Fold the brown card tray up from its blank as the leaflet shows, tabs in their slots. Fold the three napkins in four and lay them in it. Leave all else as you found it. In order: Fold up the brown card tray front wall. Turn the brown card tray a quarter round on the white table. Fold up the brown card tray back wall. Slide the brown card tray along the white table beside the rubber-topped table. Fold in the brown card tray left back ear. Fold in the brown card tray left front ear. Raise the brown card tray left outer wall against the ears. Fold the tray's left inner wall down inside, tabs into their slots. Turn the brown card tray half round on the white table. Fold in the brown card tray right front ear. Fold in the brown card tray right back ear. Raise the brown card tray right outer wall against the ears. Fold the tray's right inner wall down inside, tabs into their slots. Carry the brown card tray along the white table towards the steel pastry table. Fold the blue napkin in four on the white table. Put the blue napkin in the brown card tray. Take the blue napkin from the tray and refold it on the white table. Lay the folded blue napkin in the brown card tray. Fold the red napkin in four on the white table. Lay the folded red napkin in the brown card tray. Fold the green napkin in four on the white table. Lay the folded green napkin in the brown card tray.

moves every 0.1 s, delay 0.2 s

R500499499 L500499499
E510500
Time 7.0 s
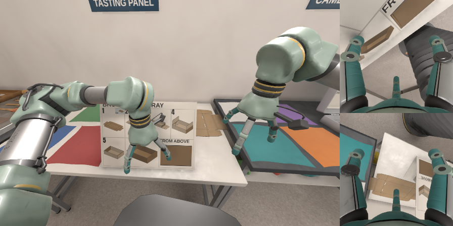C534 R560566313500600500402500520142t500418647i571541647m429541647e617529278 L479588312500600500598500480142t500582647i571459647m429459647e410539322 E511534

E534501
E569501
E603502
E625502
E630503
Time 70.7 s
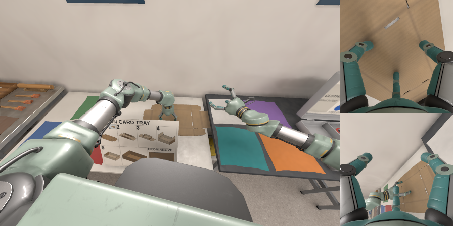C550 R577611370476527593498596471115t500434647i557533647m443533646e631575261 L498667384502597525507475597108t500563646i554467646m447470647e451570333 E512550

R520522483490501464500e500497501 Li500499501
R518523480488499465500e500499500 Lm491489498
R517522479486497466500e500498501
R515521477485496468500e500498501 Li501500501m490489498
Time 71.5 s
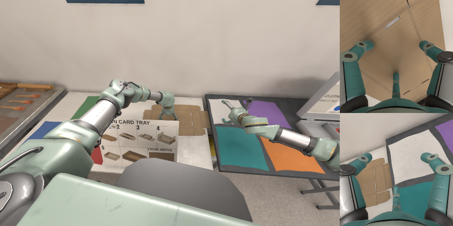C550 R590626358508556582564560453115t500434647i557533647m443533646e632574260 L498668384502597524507475597111t500563646i554469647m444467646e451570333 E512550

R506513480486491480500e500499501 Lm494494500
R506510482488492483500e500498501 Lm495495500
R504508484489493486500e500499501 Lm497497500
R503506486491494488500e500499501 Li500498501m499498500
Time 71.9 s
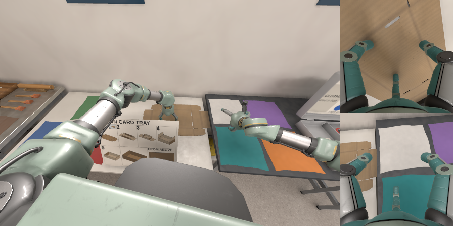C550 R593631350516567573581534452115t500434647i557533647m443533646e632574260 L498668384502597524507476597114t500563646i555469647m441464646e451571333 E512550

R502505489492495491500e500500501 Lm501500501
R501503493494496493500 Lm503502501
R500502496 Li499497501m504503502
Lm505504502
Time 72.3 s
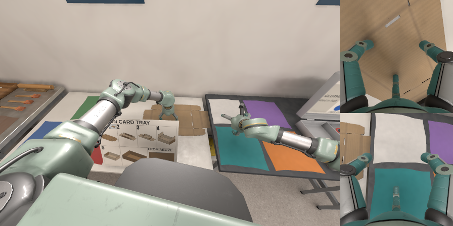C550 R595634345520572567588518455115t500434647i557533647m443533646e632573260 L498667384502597524507476597116t500563646i555470647m439462645e451570333 E512550

Li498496501m506505502
R499499500 Lm507506502
Lm508507503
Li497495501m510508503
Lm511509503
Lm512509503
Li496494501m512510503
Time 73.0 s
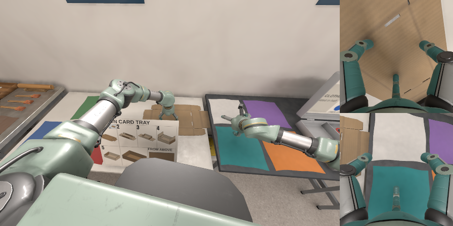C550 R595634345521573566588515456115t500434647i557533647m443533646e632573260 L499667383502597524508476597115t500563646i556470647m440464646e451570333 E512550

R498499501 Lm513511502
Lm514512502
Li495493501m514511502
hold
Li494493500m512507501
Lm511505501
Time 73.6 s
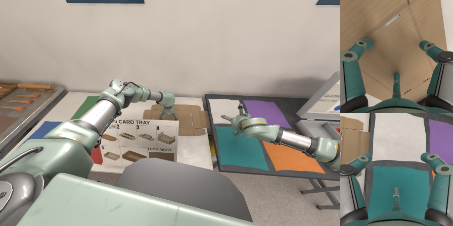C550 R595634345520573566588515456115t500434647i557533647m443533646e632573260 L499667383502597524508476597110t500563646i556470647m444470646e451570333 E512550

hold
R495500500 L499510498i494493501m509502502
R490501499 L503509497m507501502
R485502498 L507510496i494493501m506499502
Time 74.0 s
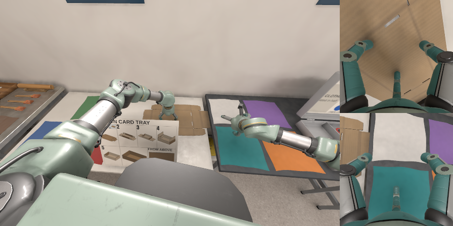C550 R595634345521573566588515456115t500434647i557533647m443533646e632573260 L499667383502597524508476597107t500563647i556469646m449473646e451570333 E512550

R482503498 L509511496i493494501m503499501
R482503498 L511511495i492495501m500498501
R482504498 L512511495i490496501m496497501
R483504498 L513511495502500499500i489497501m492495501
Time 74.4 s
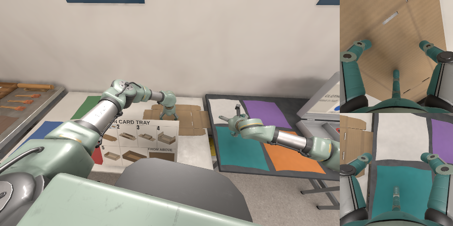C550 R591635344521573566588515456115t500434647i557533647m443533646e631575261 L501667383502597525508475597105t500563647i558466646m456473647e453571333 E512550

R482504498 L514511495i488498501m487494501
R482504498 L516511495i487500501m482493500
R482503498 L516511494i487502502m478492500
R483503498 L517511494501499499500i486503502m475490499
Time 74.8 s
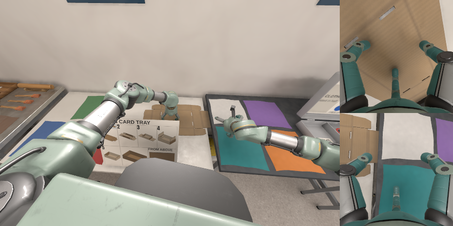C550 R585637344521573566588515456115t500434647i557533647m443533646e629577265 L504667383501597525509475596102t500563646i558463646m462474647e456571333 E512550

R483503498 L517511494i486504502m474489499
R483504498 L517511494m473488497
R483504498 L516511494501500499500i488504501m474487497
R483504498 L516511493i489504501m475486496
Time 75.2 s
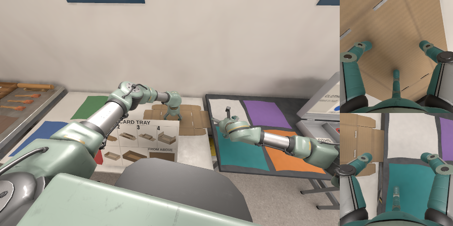C550 R580638343521573566588515456115t500434647i557533647m443533646e626580268 L508667383501597525509475596104t500563646i554465647m454474647e460572332 E512550

R483504498 L516511493m479487496
R484504498 L516511493i491503501m483488496
R485504498500499500500 L516510493m489490496
R487505498 L516510493m495493498
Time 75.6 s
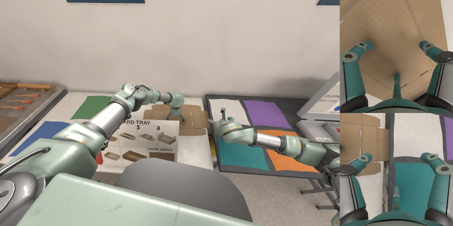C550 R574639342521573566588515456115t500434647i557533647m443533646e623582270 L512667382502597525509475596115t500563646i553468646m436467646e463573331 E512550

R489507498 L516510494m500495499
R491509497 L516509494502500499500m503497500
R493510497 L516509494m504499501
R494510498 L515509494i490499502m505501502
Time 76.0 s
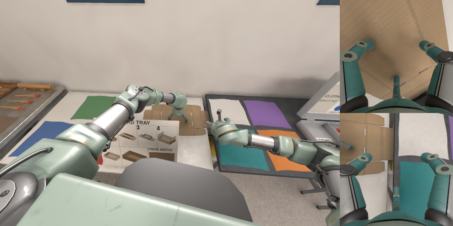C550 R569641342520573566589515457115t500434647i557533647m443533646e620585272 L516667381502597524510475596118t500563646i554470646m434462644e466574330 E512550

R495510498 L515510494501500500500m504502502
R494510498 L514510494m504503502
R494510498 L515510494i491498501m503504502
R494510499 L515510495502500500500i491497501
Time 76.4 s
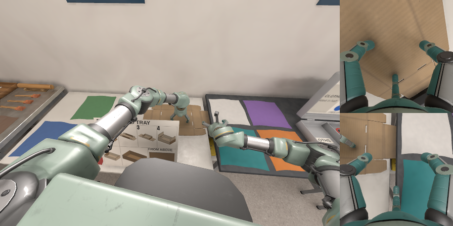C550 R568645341520573566589515456115t500434647i557533647m443533646e618587273 L520667381503597524510476596112t500563646i554470647m443462645e470575329 E512550

R495510499 L514510496i492497501m497502502
R496507499 L512510496i493497500m492504501
R498504499 Li493498500m490504501
Li494498500m487504501
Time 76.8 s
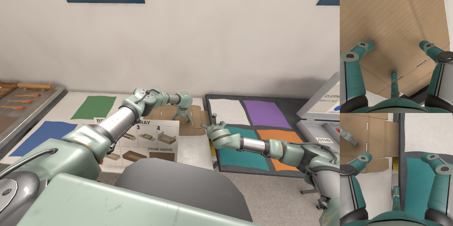C550 R566648341520573566589515456115t500434647i557533647m443533646e616590274 L524667380503597524512476596105t500563647i553469647m453465646e473576328 E512550

Li495498500m488501501
Lm487502500
Li496498500m487501500
Li497499501
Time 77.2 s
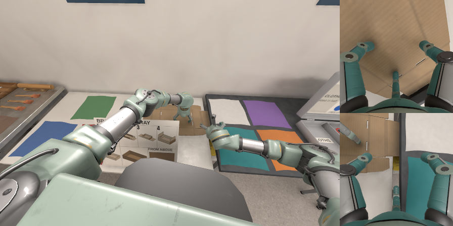C550 R565649340520573566589515457115t500434647i557533647m443533646e615591273 L525667380503597524512476596106t500563647i552468647m449469647e475577327 E512550

Li498499501
Li499499501
R500500500 Lm494498499
Li499500501m496498499
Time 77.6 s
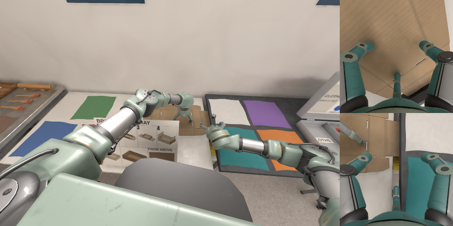C550 R565649340520573566589515457115t500434647i557533647m443533646e615591273 L525667380503597524511476596109t500563646i552468646m442471647e475577327 E512550

Li499500501m498499499
R500499499 Li499500501m500499500
Li499500501m501499500
Lm503499501
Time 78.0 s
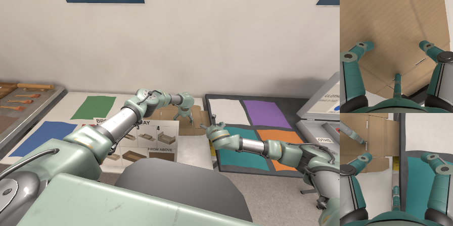C550 R565649340520573566589515457115t500434647i557533647m443533646e615591273 L526667380502597524511476596113t500563646i553468646m438470646e475577327 E512550

L498507498t500507500i505496502m498496501
L495501498t500515500i514490501m489490500e497496502
L491496498t500515501i518488500m484486499
L487493498i523485496m485486497
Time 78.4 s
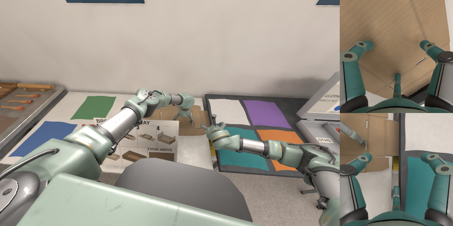C550 R565649340520573566589515457115t500434647i557533647m443533646e615591273 L526667379502597524511475596116t500567647i555468647m439470646e475577327 E512550

L484490499t500506500m496494499
L480488500i501500499m504501501
L476490500i495504502m506504502
L472494501500499500500i495504502m504503501
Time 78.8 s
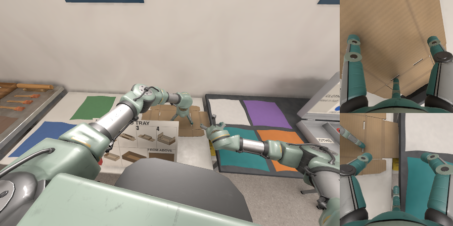C550 R565650339520573566589515457115t500434647i557533647m443533646e615591272 L522666378502597525511475596142t500581647i578454644m424455645e471573328 E512550

L470496502
R499499500 L468498503i499501500
L468498503499499500500
L467498503
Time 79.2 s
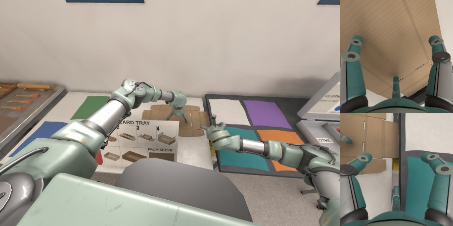C550 R565649339520573566589515457115t500434647i557533647m443533646e615591272 L514664380502597526510474596142t500582647i572458647m429459646e463569331 E512550

L468498503499499499500
L467498503e478496503
L468498502500499500500e479496502
L468498503500499500500
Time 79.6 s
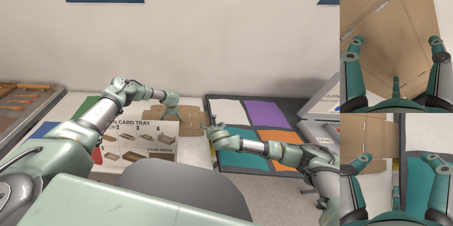C550 R565650339520573566589515457115t500434647i557533647m443533646e615591272 L503664381502597525509475596142t500582647i571459647m429459646e454568332 E512550

L469498503500498500500
L471500502
L474501502499499500500
L479503501
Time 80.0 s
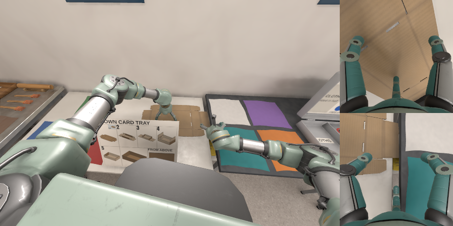C550 R565649340520573566589515457115t500434647i557533647m443533646e615591272 L493664383502597525508475597142t500582647i571459647m429459646e446566333 E512550

L484506500
L490508499
L494508499
hold
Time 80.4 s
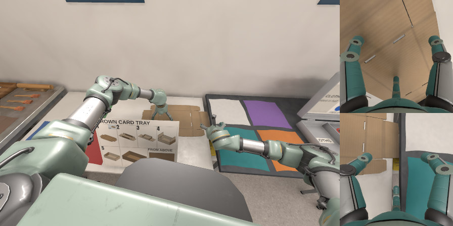C550 R565649340520573566589515457115t500434647i557533647m443533646e616591272 L487665383502597524507476597142t500582647i571459647m429459646e440567333 E512550

L498501499
hold
hold
L499500499
L500501499
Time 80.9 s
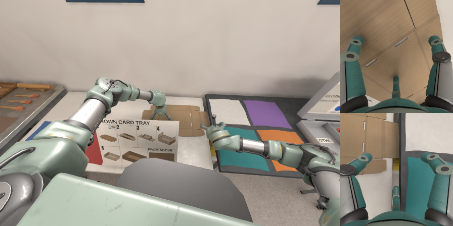C550 R565649340520573566589515457115t500434647i557533647m443533646e615591272 L485667384502597524507476597142t500582647i571459647m429459646e440568332 E512550

L500502499
L500503499
Li500501500
L499504499m500501501
hold
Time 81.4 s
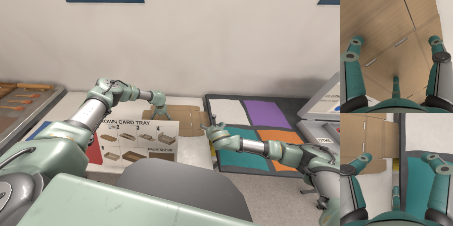C550 R565649340520573566589515457115t500434647i557533647m443533646e615591272 L485667384502597523507477597142t500582647i571458646m429458646e440569333 E512550

hold
Li499502501
Lm500502500
hold
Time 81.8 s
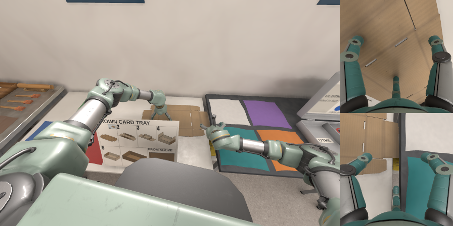C550 R565649340520573566589515457115t500434647i557533647m443533646e615591273 L485667384502597523507477597142t500582647i572458646m429458647e440569333 E512550

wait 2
Li498501501
Lm501501500
Li497501502
Lm502501501
L499503499
Li499500500m501500501
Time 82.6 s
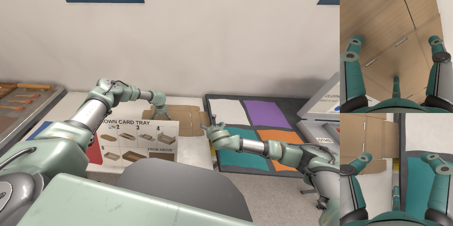C550 R565649340520573566589515457115t500434647i557533647m443533646e615591273 L485668384502597523507477597142t500582647i572459646m428459646e440569333 E512550

Lt500502498i501499498m499499499
Lt500511494i509495495m491495495
Lt500520487i517490488m483490488
Lt500523483i521488484m479488484
Lt500517486i516490486m484490486
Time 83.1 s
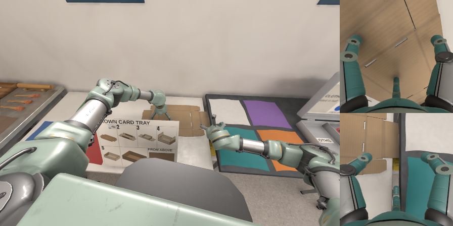C550 R565649340520573566589515457115t500434647i557533647m443533646e615591272 L485668384502597523507477597142t500589643i576456644m424457644e440569333 E512550

Lt500508492
hold
hold
L500498501502500500500i501500499
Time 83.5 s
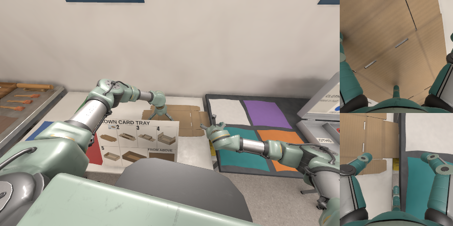C550 R565649339520573566589515457115t500434647i557533647m443533646e615591272 L485669384502597523507476597142t500609628i594445629m407446630e440570332 E512550

L500497504504500500500
L501497505506500500500
L501497506506500499500
L501497505506500499500
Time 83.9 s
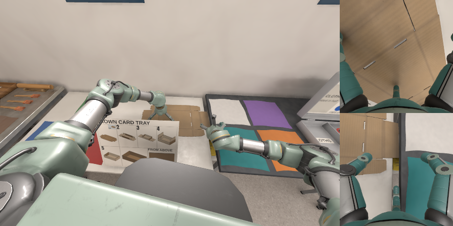C550 R565649339520573566589515457115t500434647i557533647m443533646e615591272 L486668385502597526507474596142t500609627i594446630m407446630e440570332 E512550

L500497505506500499500
L500497505506500500500
L500497505505500500500
L500497504504500500500
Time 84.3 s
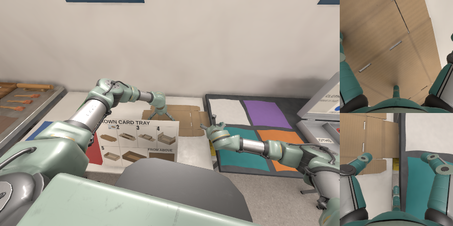C550 R565649340520573566589515457115t500434647i557533647m443533646e615591272 L486668387503595532507468594142t500609627i594446630m407446630e440569332 E512550

hold
hold
hold
hold
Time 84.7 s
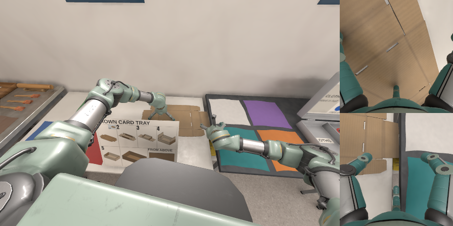C550 R565649340520573566589515457115t500434647i557533647m443533646e615591272 L486667389503593536507464593142t500609627i594446630m407446630e440569332 E512550

L500500499
L500501499
L500502499
L500502500
L500502500
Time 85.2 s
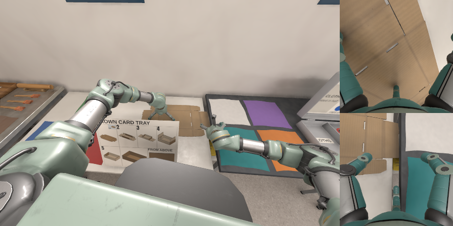C550 R565649340520573566589515457115t500434647i557533647m443533646e615591272 L486668389503593536507464593142t500609627i594446630m407446630e440570332 E512550

L500503500
L500503500m497499498
L500504500
Lm497499498
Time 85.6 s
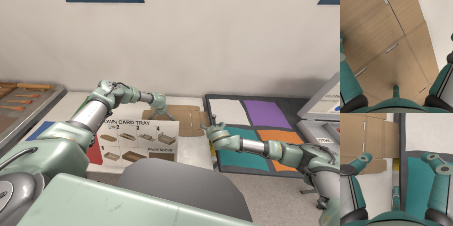C550 R565649340520573566589515457115t500434647i557533647m443533646e615591272 L486669390503593536507464593142t500609627i594446630m407446630e441571332 E512550

L500502499i502499499m499499499
Li502499499
Li501499499
L498501498
